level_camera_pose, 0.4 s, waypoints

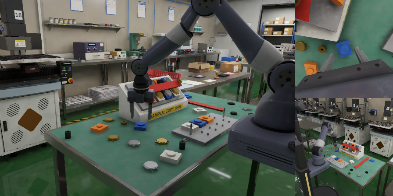R -19 345 951, 1 100 9, 99 0 -11, 66. Base. Camera 404, 1 27 96, 100 -3 0
R495586488501600509599500489066 B500500500

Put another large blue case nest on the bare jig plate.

R496597488501600509599500489066
